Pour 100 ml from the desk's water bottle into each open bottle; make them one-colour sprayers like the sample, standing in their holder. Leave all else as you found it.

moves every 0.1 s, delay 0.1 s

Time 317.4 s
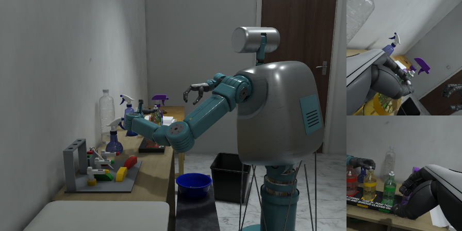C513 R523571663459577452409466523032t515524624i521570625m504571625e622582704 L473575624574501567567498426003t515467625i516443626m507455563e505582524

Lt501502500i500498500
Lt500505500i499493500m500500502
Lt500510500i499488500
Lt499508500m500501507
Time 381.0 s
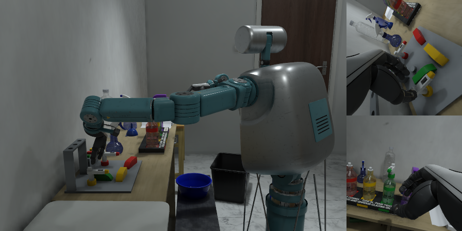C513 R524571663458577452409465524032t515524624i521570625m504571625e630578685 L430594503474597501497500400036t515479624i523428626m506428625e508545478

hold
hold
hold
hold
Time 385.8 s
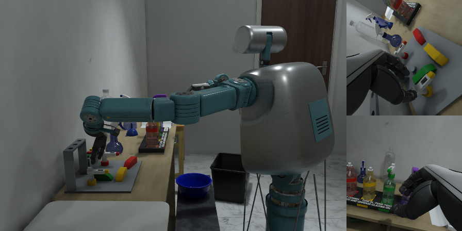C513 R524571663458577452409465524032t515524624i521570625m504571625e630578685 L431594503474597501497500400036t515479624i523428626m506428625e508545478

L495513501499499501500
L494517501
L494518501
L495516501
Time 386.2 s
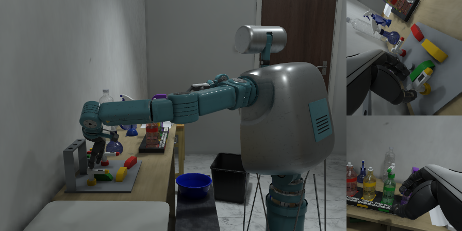C513 R524571663458577452409465524032t515524624i521570625m504571625e630578685 L428600504474596500497499400036t515479624i523428626m506428625e506545480

L496514501
L497511500
L497508499
hold
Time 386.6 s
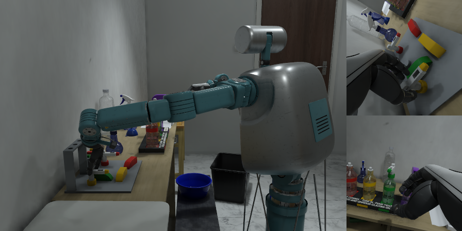C513 R524571663458577452409465524032t515524624i521570625m504571625e630578685 L427605503474596500497499400036t515479624i523428626m506428625e504545482

hold
L500500500
Lt500495500i500506500m500505500
hold
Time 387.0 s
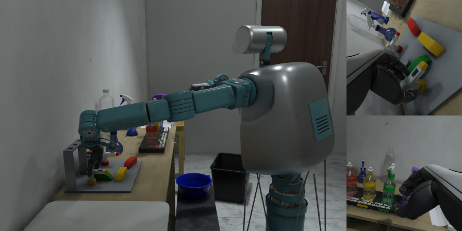C513 R524571663458577452409465524032t515524624i521570625m504571625e630578685 L427605504474596500497499400034t515478624i523429626m506429625e504545482

Lt500495500i500507500m500505500
Lt500496500i500507500m500505500
Lt500496500i500507500m500505500
Lt500496500i500507499m500505500
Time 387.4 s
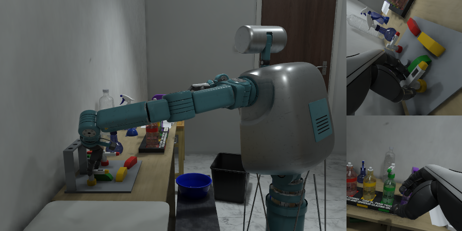C513 R524571663458577452409465524032t515524624i521570625m504571625e630578685 L427605504474596500497499400020t515472624i523438626m506436625e504545482

Lt500496500i500507499m500505500
Lt500496500i500506500m500505500
Lt500501500i500501500m500505500
L500501500t500498499i500502499m500501499
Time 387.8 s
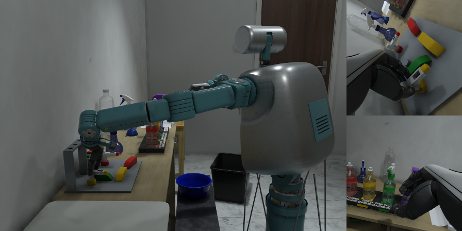C513 R524571663458577452409465524032t515524624i521570625m504571625e630578685 L427605504474596500497499400015t515471625i524442626m506440626e504545482

Lt501491498i499505498m500503498
Lt501483495i499508497m500505497
Lt502480494i498509497m500508497
L500500500i498510496
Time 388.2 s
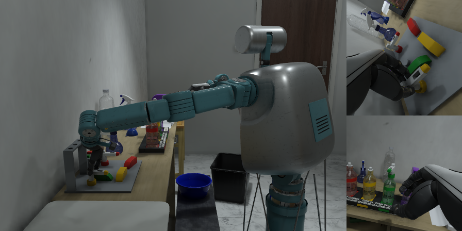C513 R524571663458577452409465524032t515524624i521570625m504571625e630578685 L427605504474596500497499400012t515469624i524443626m507441625e504545482

Lm499508496
hold
hold
hold
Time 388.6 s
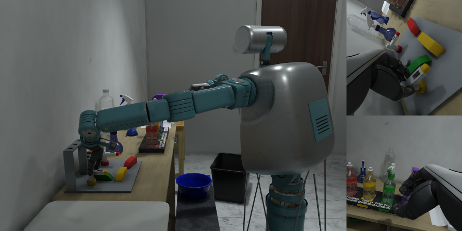C513 R524571663458577452409465524032t515524624i521570625m504571625e630578685 L427605504474596500497499400012t515469624i524443625m506441625e504545482

hold
hold
hold
hold
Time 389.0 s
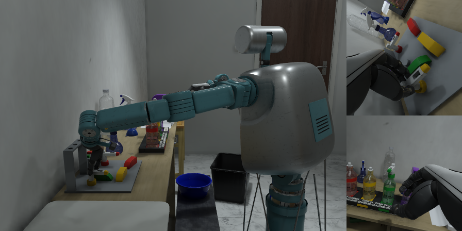C513 R524571663458577452409465524032t515524624i521570625m504571625e630578685 L427605504474596500497499400012t515469624i524443625m506441625e504545482

hold
hold
hold
hold
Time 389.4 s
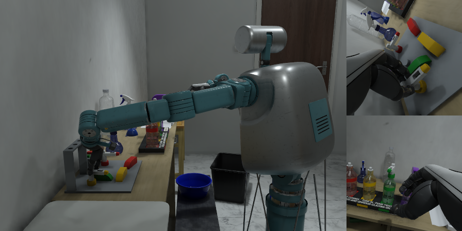C513 R524571663458577452409465524032t515524624i521570625m504571625e630578685 L427605504474596500497499400012t515469624i524443625m506441625e504545482

hold
hold
hold
hold
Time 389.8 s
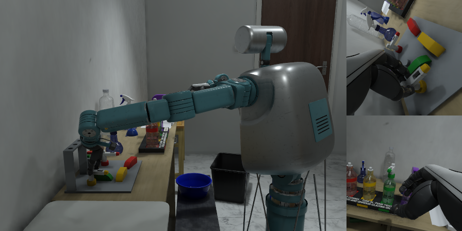C513 R524571663458577452409465524032t515524624i521570625m504571625e630578685 L427605504474596500497499400012t515469624i524443625m506441625e504545482

hold
hold
hold
hold
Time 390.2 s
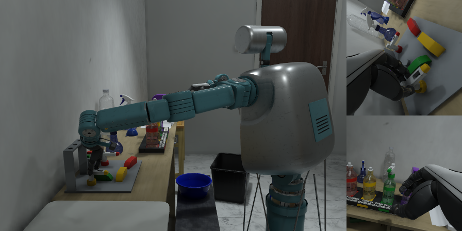C513 R524571663458577452409465524032t515524624i521570625m504571625e630578685 L427605504474596500497499400012t515469624i524443625m506441625e504545482

hold
hold
L500492500
L500483500
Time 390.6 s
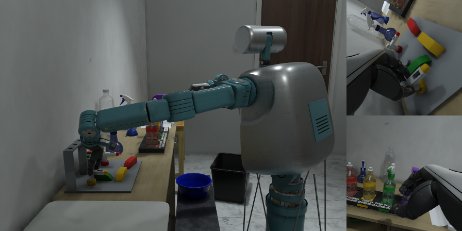C513 R524571663458577452409465524032t515524624i521570625m504571625e630578685 L427604504474596500497499400012t515469624i524443625m506441625e504545482

L500476500
L500473503500499499500
L501471516499498496500
L502471531497498492500
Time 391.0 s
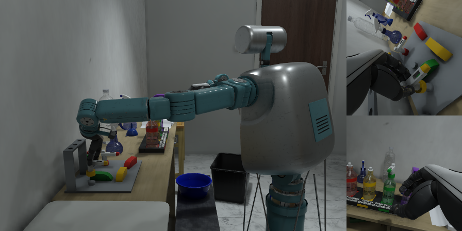C513 R524571663458577452409465524032t515524624i521570625m504571625e630578685 L427593506476597499499499400012t515469624i524443625m506441625e505544482

L503475547495497489500
L505478558494495487500
L507480563492493486500t503481494m500507498e480485529
L508480564491492487500e478480535
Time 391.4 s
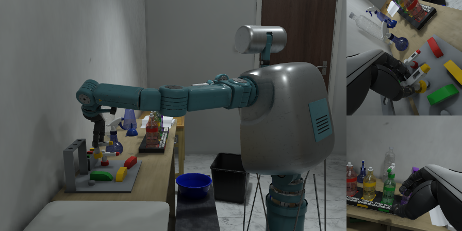C513 R524571663458577452409465524032t515524624i521570625m504571625e630578685 L429584528494599490504490401012t515469624i524443625m506441625e497540491

L509479563490491488500e479479539
L510480562489490489500e481481544
L511479562488489490500e484481548
L513478562488488492500e487479551
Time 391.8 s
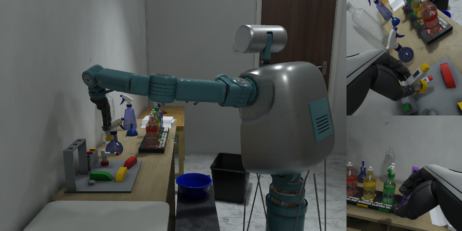C513 R524571663458577452409465524032t515524624i521570625m504571625e630578685 L433575554513596475515473405012t515469624i524443625m507441626e489531509

L515479561487486494500
L516480561485484496500
L518481561485482499500
L521481560485481503500
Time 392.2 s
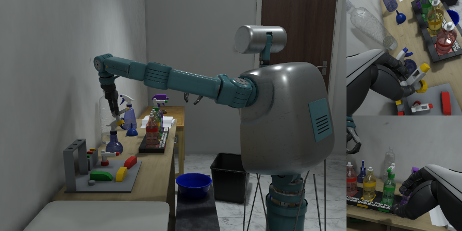C513 R524571663458577452409465524032t515524624i521570625m504571625e630578685 L439566579526588460533453418012t515469624i524443625m507441626e486523533

L524483558485478506500e511481556
L527485557486476510500e517480553
L530488553488474515500e519480543
L532491548491473519500
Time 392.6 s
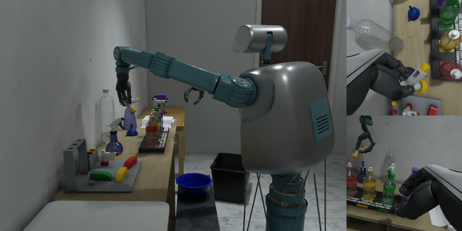C513 R524571663458577452409465524032t515524624i521570625m504571625e630578685 L450560602530583452563445445012t515469624i524443625m507441626e492515555

L534493541496473522500
L535496534501474523500
L535498528505476524500
L534499524508479523500e515480507
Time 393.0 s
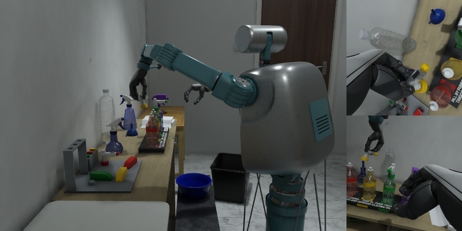C513 R524571663458577452409465524032t515524624i521570625m504571625e630578685 L463558618518590459592471476012t515469624i524443625m507441626e498507562

L530499519509483520500e515482507
L525499514509486516500i497511496m499508496e513486506
L517500509508491512500
L511500505505494507500
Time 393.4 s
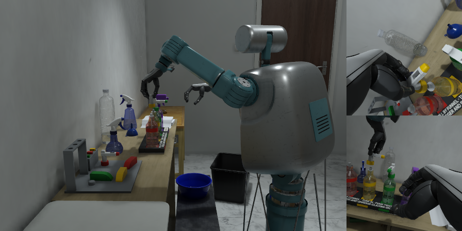C513 R524571663458577452409465524032t515524624i521570625m504571625e630578685 L473558625501596472600497493012t515469624i524442626m506441625e503501564

L505500502503497503500
L502500501
L500500500500500500500
hold
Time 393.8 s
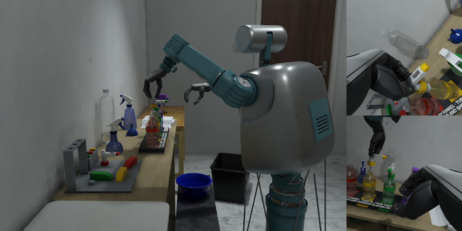C513 R524571663458577452409465524032t515524624i521570625m504571625e630578685 L474558626499597474600500496012t516469624i523442626m506441625e504501564

hold
hold
hold
hold
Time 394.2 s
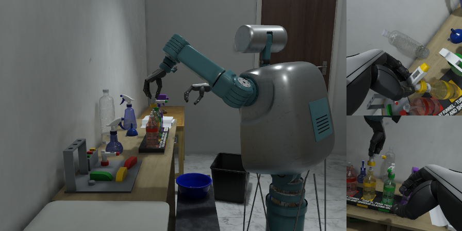C513 R524571663458577452409465524032t515524624i521570625m504571625e630578685 L474558626499597474600500496012t516469624i523442626m506441625e504501565

hold
hold
hold
hold
